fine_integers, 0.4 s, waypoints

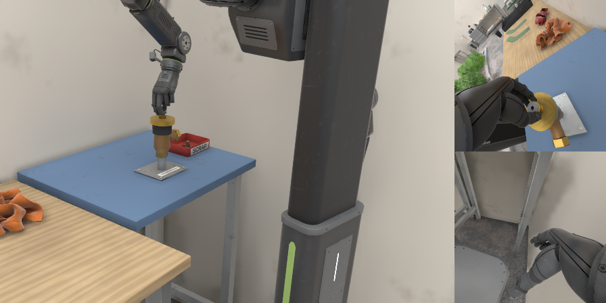R 107 -242 634, -7 36 -93, 98 -15 -13, 81, tips 13 -10 103, 18 89 104, 3 90 105, -11 90 102, -24 88 86. L 433 79 1014, 7 -15 -99, 47 -87 17, 17, tips 14 -25 105, 20 -54 105, 5 -54 105, -8 -36 47, -18 -35 43. Base. Camera -701 929 1402, 67 -66 -34, -69 -72 6
10663,-24243,63449,-21416,-17995,-2569,8060,1255,-1038,10328,1773,8902,10426,332,8964,10527,-1053,8993,10217,-2364,8787,8574,43315,7921,101441,28843,7354,497,1654,1404,-2497,10483,2040,-5442,10535,459,-5381,10513,-838,-3566,4681,-1810,-3504,4251,0,0,0

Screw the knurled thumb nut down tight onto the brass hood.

10661,-24255,63460,-21419,-18005,-2597,8060,1252,-1034,10329,1776,8898,10428,330,8961,10528,-1055,8989,10218,-2365,8784,8576,43321,7959,101472,28536,8413,756,1620,1465,-2424,10483,2040,-5540,10534,459,-5394,10516,-848,-3584,4652,-1768,-3459,4332,-7,-1,2
